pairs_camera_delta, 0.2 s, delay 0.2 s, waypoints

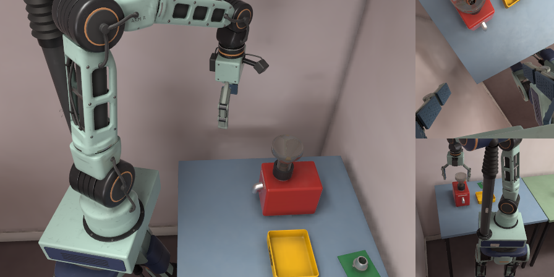R 56 -79 1067, 0 72 70, -22 68 -70, 138. Base. Camera 1049, 0 -72 -70

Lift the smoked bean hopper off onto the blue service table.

position x=+105 y=+41 z=+0 rotation rx=+0.0 ry=+0.0 rz=+0.1 | base forward=+1 left=+0 turn_left=+0.0
